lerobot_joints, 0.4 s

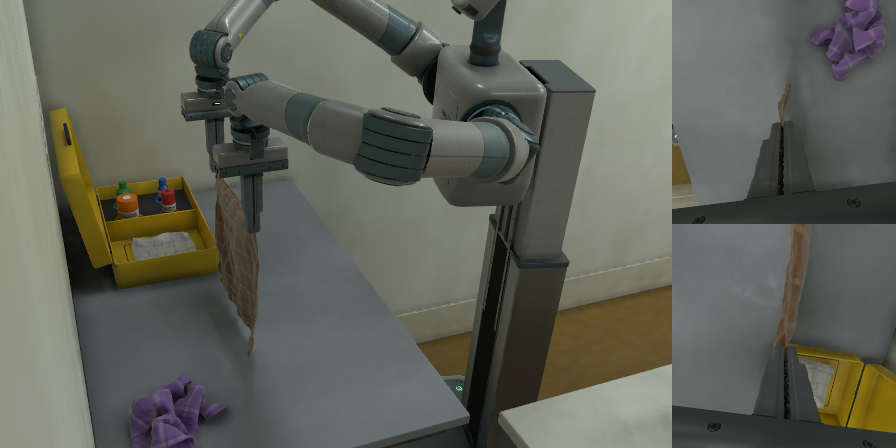R joints 126 6 -128 85 -47 66 -48, 628 -3 340, 0 0 -100, 97 26 0, 2. L joints 119 47 -110 111 -72 85 -16, 556 260 338, 0 0 -100, 96 26 0, 2. Torso joints 763. Base. Camera 572 1495 1045, -12 -86 -49, -99 12 4
{"right_j1.pos": 126.2, "right_j2.pos": 5.8, "right_j3.pos": -128.3, "right_j4.pos": 84.7, "right_j5.pos": -47.2, "right_j6.pos": 66.4, "right_j7.pos": -48.1, "right_grip.pos": 2, "left_j1.pos": 118.8, "left_j2.pos": 47.0, "left_j3.pos": -110.4, "left_j4.pos": 110.5, "left_j5.pos": -71.6, "left_j6.pos": 84.5, "left_j7.pos": -15.5, "left_grip.pos": 2, "t1.pos": 763.1, "forward.pos": 0.0, "left.pos": 0.0, "turn_left.pos": 0.0}

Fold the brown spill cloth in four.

{"right_j1.pos": 124.2, "right_j2.pos": 8.1, "right_j3.pos": -128.2, "right_j4.pos": 92.3, "right_j5.pos": -50.0, "right_j6.pos": 63.5, "right_j7.pos": -43.5, "right_grip.pos": 2, "left_j1.pos": 115.8, "left_j2.pos": 48.7, "left_j3.pos": -111.4, "left_j4.pos": 116.9, "left_j5.pos": -72.6, "left_j6.pos": 81.8, "left_j7.pos": -11.2, "left_grip.pos": 2, "t1.pos": 763.3, "forward.pos": 0.0, "left.pos": 0.0, "turn_left.pos": 0.0}
